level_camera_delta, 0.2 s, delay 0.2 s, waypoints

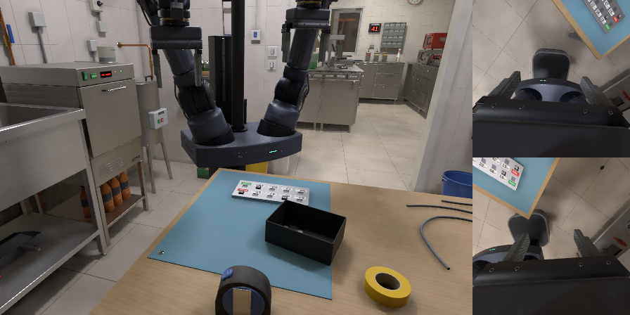R -137 80 702, 0 100 0, -94 0 -34, 81. L 190 30 841, 0 100 0, -92 0 -39, 110. Camera 334, 0 36 93, 100 0 0

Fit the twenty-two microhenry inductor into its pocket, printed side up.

R572553472499519500441 L500500500500500500500
